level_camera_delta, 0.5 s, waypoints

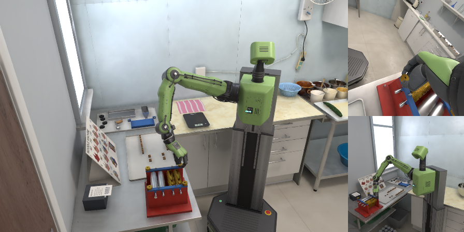R 2 971 1206, -2 100 1, 77 2 -64, 15, tips 12 32 124, 23 62 125, 6 62 125, -10 43 56. Base. Camera 1973, -2 49 87, 100 3 0

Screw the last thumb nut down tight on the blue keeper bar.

R499500499502533486485t509531487i497484494m499484493r500500500 B500500500
